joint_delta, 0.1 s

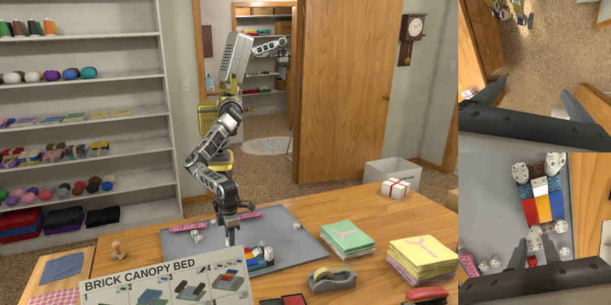R joints -47 38 72 79 -124 94 -76, 26 -674 103, 0 0 -100, 29 -96 0, 31. L joints -14 138 35 80 136 -106 19, 386 337 568, 0 0 -100, 0 100 0, 110. Torso joints 468. Base. Camera 48 -1600 795, -1 94 -35, 100 -1 -4

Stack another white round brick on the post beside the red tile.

R501501497497498495499492 B500500500
